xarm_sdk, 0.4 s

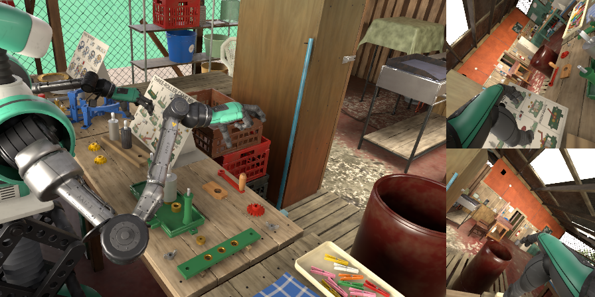R 553 -332 384, 61 -19 -77, 74 -21 64, 96, tips 15 -12 123, 24 105 124, 6 106 125, -10 40 66, -21 39 60. L 493 198 232, 50 -2 -87, -68 61 -40, 65, tips 15 -7 124, 24 -86 125, 6 -86 126, -10 -40 66, -22 -39 60. Base. Camera -82 -997 840, 56 66 -49, 79 -61 8
right.set_servo_cartesian([553.2, -332.0, 383.8, 140.2, 0.5, 73.7])
right.set_gripper_position(850)
right.move_thumb(15.1, -12.3, 123.0)
right.move_index(23.9, 105.4, 124.3)
right.move_middle(6.1, 106.4, 125.3)
right.move_ring(-9.9, 40.4, 66.4)
right.move_little(-21.4, 39.4, 60.0)
left.set_servo_cartesian([492.6, 197.6, 232.3, -155.0, 16.7, -124.1])
left.set_gripper_position(572)
left.move_thumb(15.3, -6.8, 124.1)
left.move_index(23.8, -86.4, 125.4)
left.move_middle(6.0, -86.4, 125.5)
left.move_ring(-9.9, -40.1, 66.0)
left.move_little(-21.5, -39.1, 59.8)
base.move(0.0, 0.0, 0.0)

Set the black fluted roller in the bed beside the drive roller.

right.set_servo_cartesian([553.5, -332.1, 383.7, 140.2, 0.6, 73.7])
right.move_thumb(14.9, -12.0, 123.1)
right.move_index(23.5, 105.6, 124.3)
right.move_ring(-9.9, 40.6, 66.4)
right.move_little(-21.0, 38.9, 60.6)
left.set_servo_cartesian([487.1, 297.3, 201.1, -169.3, 4.5, -103.1])
left.set_gripper_position(569)
left.move_thumb(15.1, -6.3, 124.1)
left.move_index(23.8, -87.0, 125.4)
left.move_middle(6.0, -86.6, 125.5)
left.move_little(-21.1, -39.1, 59.4)
